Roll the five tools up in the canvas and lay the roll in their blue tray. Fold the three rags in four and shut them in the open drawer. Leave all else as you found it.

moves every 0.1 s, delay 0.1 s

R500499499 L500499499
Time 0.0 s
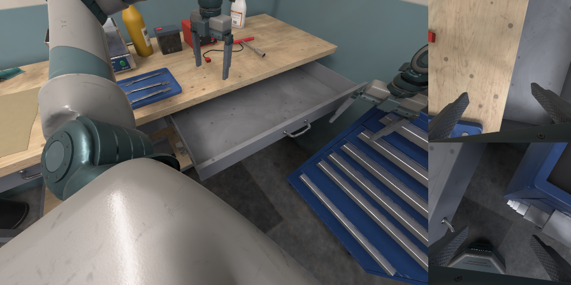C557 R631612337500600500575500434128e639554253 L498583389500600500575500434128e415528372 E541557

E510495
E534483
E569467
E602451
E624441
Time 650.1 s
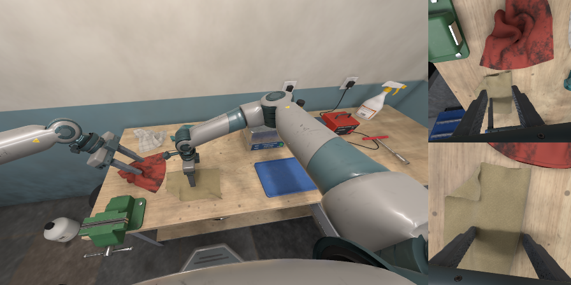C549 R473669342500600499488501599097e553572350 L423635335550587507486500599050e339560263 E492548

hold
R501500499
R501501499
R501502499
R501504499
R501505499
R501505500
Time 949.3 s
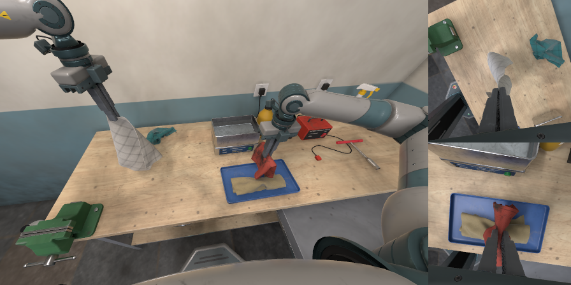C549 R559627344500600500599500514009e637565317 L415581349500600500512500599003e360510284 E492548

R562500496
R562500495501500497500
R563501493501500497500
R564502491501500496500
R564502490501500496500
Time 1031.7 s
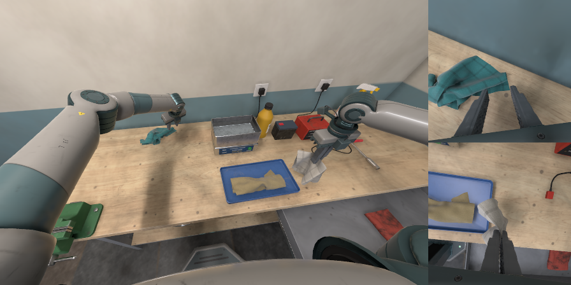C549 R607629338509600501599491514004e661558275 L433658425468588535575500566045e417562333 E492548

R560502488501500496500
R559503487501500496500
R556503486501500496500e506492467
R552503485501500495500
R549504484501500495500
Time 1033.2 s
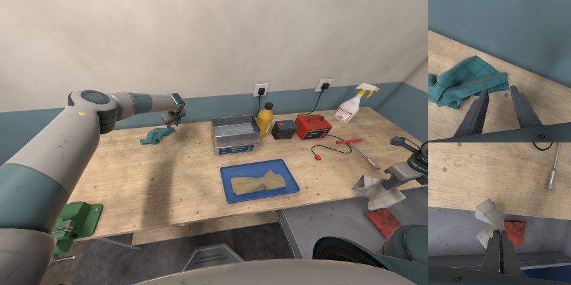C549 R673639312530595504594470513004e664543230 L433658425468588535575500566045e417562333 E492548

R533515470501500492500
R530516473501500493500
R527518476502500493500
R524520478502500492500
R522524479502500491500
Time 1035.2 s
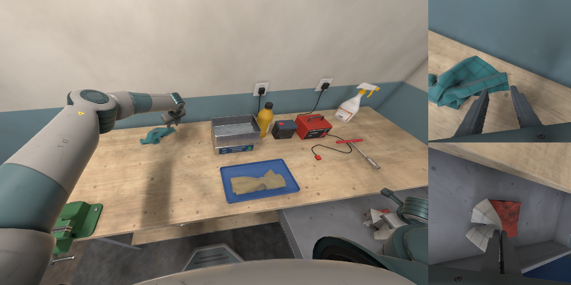C549 R697679291554584508583446511004e665551238 L433657425468588535575500566045e416562333 E492548

R489513498500500496500e500506528
R484513496500500496500e501507529
R478513496501500496500e500510530
R474512495e499511530
R474511495500500497500e499511528
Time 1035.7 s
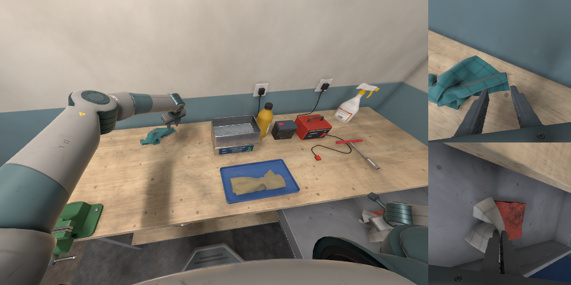C549 R692686290559581508580441511004e665555248 L433658425468588535575500566045e417563333 E492548

R477509495500500498500e499510523
R485506497
hold
hold
hold
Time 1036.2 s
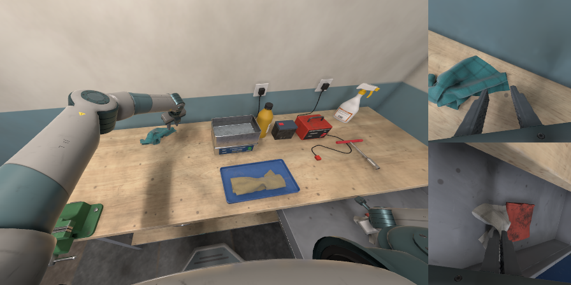C549 R685689289561579508578439511004e665558256 L433658425468588535575500566045e417562333 E492548

hold
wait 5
R494499498501500498500
R487499497501500497500
R480499496501500495500
R477499496500500495500
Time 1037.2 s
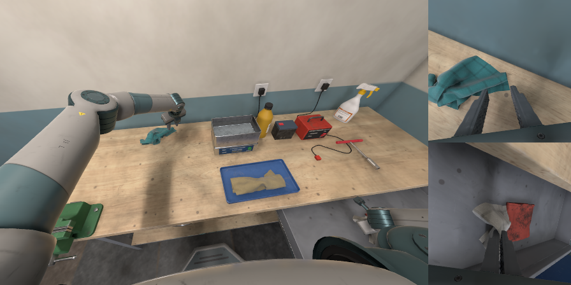C549 R684689289561578509578438511004e664559257 L433658425468588535575500566045e417562333 E492548

R477499496500500495500
R478500496
R481503496
R484508497
R486513497
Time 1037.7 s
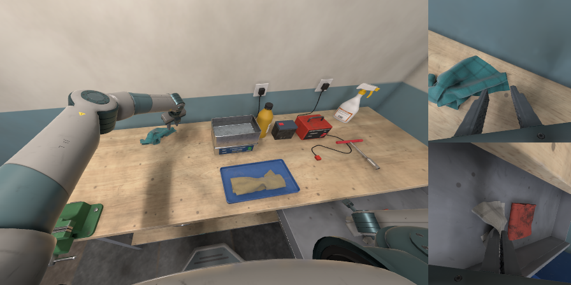C549 R674690287566575509574433510004e663564262 L433658425468588535575500566045e417562333 E492548

R487517497
R488519497
R488520497
R488520497
R487520497
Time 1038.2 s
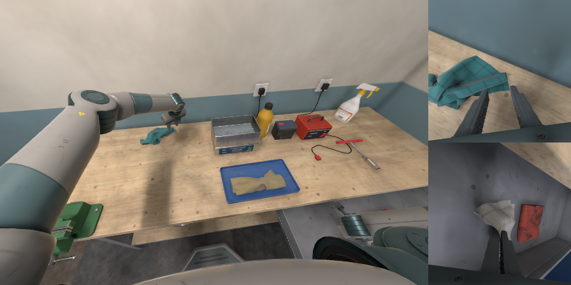C549 R669697287566575509574433511004e661571269 L433658425468588535575500566045e417562333 E492548

R488518498
R490515498
R493509499
hold
hold
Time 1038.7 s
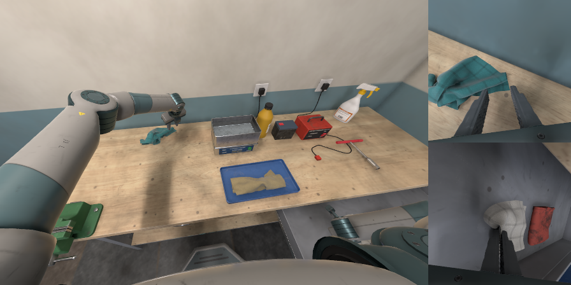C549 R665705286566575509574433511004e658578275 L433658425468588535575500566045e417562333 E492548

hold
hold
R498501499
R497503499
R496505498
R496505498
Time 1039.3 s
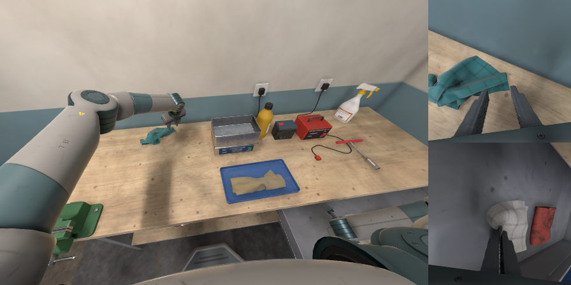C549 R664706286566575509574433511004e658579276 L433658425468588535575500566045e417562333 E492548

R496505498
R496504499
R497503499
hold
hold
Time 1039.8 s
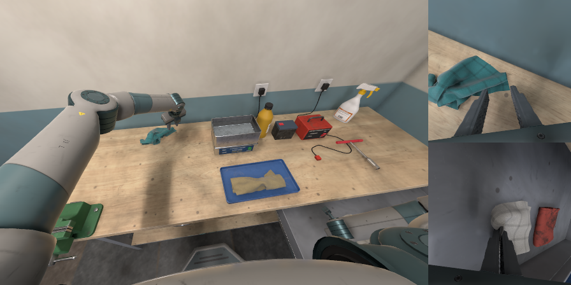C549 R663708286566575509574433511004e657582277 L433658425468588535575500566045e417562333 E492548

hold
R496489498500500504500
R492478498499500509500
R489465497498500515500
R485458497498500519500
R483455497498500521500
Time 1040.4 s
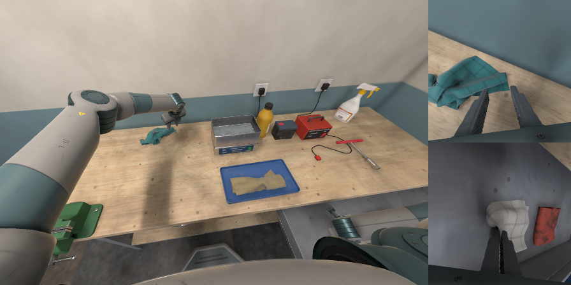C549 R661703285560580508579440511004e660574272 L433658425468588535575500566045e417562333 E492548

R480455497498500522500
R479458497498500522500
R477462497498500521500
R474465496498500520500
R470467496497500520500
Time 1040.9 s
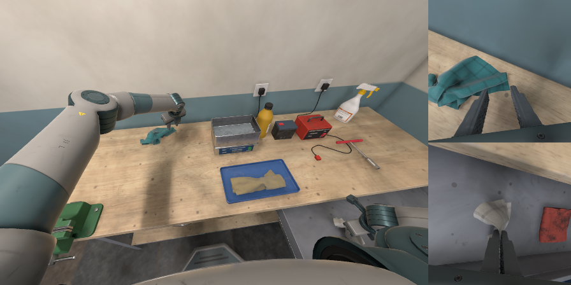C549 R654685284533594504593466513004e665551249 L433658425468588535575500566045e417562333 E492548

R466469495497500520500
R463470495497500521500
R462472494498500520500
R460474494498500520500e496480486
R459477494498500519500e497485490
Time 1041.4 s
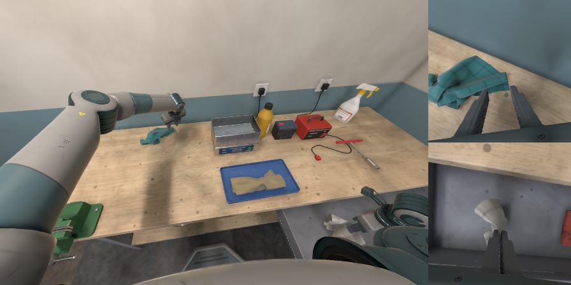C549 R640673283505600500599495513004e664538237 L433658425468588535575500566045e417562333 E492548

R459479494498500519500e497490493
R459482493497500519500e498494497
R458484493497500519500e499497498
R456485493497500519500e500501499
R455486493498500518500
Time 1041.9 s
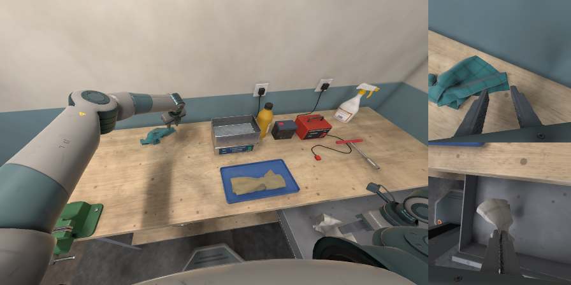C549 R624665281478598497597522513004e662533234 L433658425468588535575500566045e417562333 E492548

R454487492498500518500
R453488492498500517500
R453490492498500517500
R453492492498500516500
R453494493498500514500
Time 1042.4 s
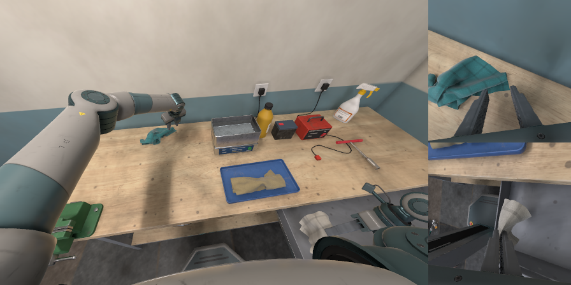C549 R605660278455589494588545512004e663535234 L433658425468588535575500566045e417562333 E492548

R454497492498500512500
R453503492498500511500
R451510492498500510500
R452516492499500509500
R456522493499500507500
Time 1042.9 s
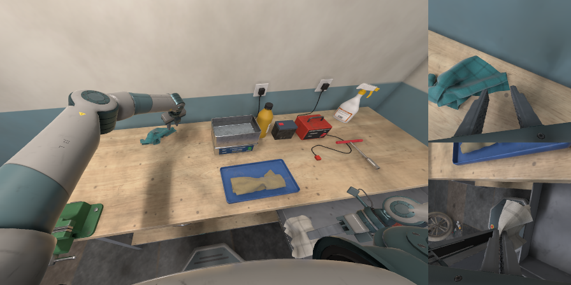C549 R586660275440579492579561511004e664542241 L433658425468588535575500566045e417562333 E492548

R466527494500500505500
R476532495500500503500
R486537497
R492539497
R496529498500500500500
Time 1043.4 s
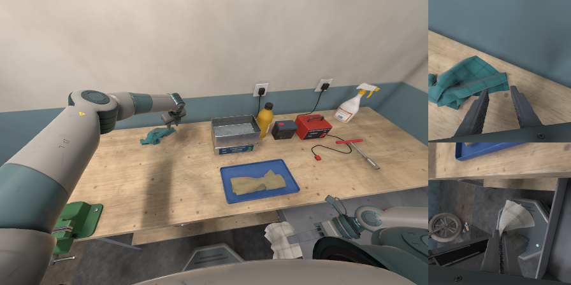C549 R572672273434575491574566510004e665555255 L433658425468588535575500566045e417562333 E492548

hold
R499504499
hold
hold
hold
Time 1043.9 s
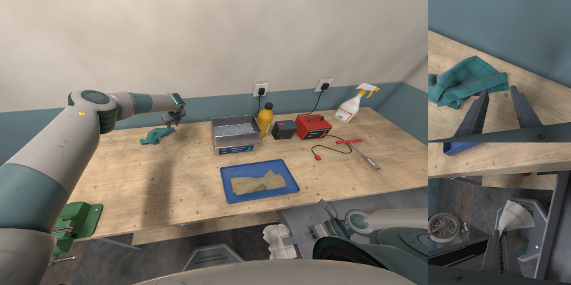C549 R571679273434575491574567510004e664561261 L433658425468588535575500566045e417562333 E492548

hold
hold
hold
hold
hold
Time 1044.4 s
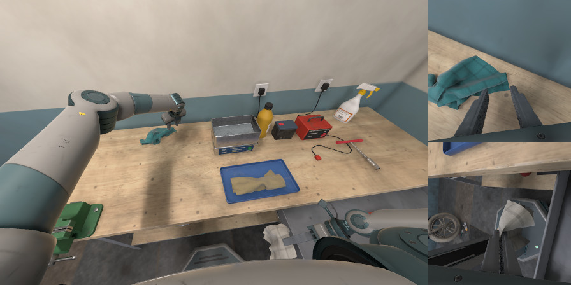C549 R571679273434575491574567510004e664561261 L433658425468588535575500566045e417562333 E492548

hold
hold
hold
R499498498499499497500
R500498498498499493500
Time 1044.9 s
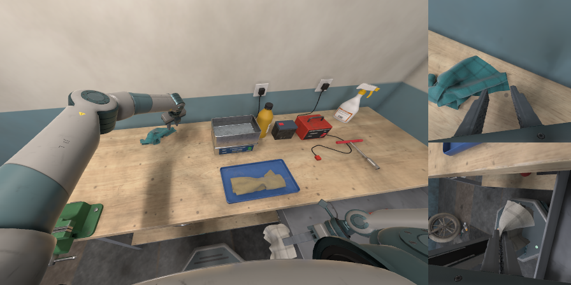C549 R571679273434575491574567510004e664561261 L433658425468588535575500566045e417562333 E492548

R500498499497498489500
R501499500496498486500
R502499500495498484500
R503499501495498482500
R503499501495497481500
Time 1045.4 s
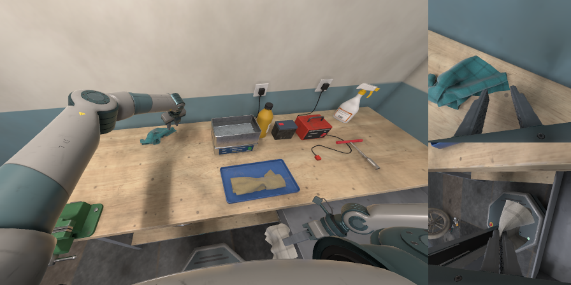C549 R572679273444582486581558510004e664562262 L433658425468588535575500566045e417562333 E492548

R503499501495497480500
R503499500495497480500
R503498500495497480500e488522535
R503498500495497481500
R503498500495497482500
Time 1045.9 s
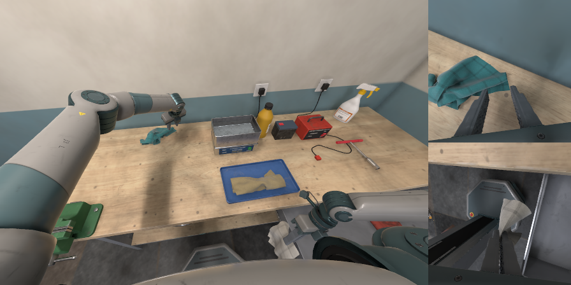C549 R573679273468592478593534509004e661569271 L433658425468588535575500566045e417562333 E492548

R503498500496497483500
R502498499496497485500
R501498499497498487500
R501499499497498490500
R500499499
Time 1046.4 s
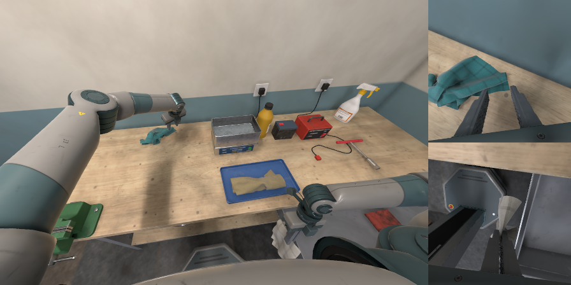C549 R575678274494595471599510512004e655577285 L433658425468588535575500566045e417562333 E492548

R500499499499499497500
hold
R499499499500500499500
hold
R499499499
